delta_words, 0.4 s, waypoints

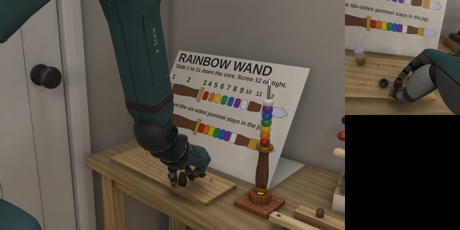R 26 403 778, -20 87 46, 91 0 41, 17, tips 15 24 125, 15 69 126, 7 44 74. Camera 434, 0 31 95, 100 0 0

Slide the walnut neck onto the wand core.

R down 2 close 6t500507500i500494500m500500500
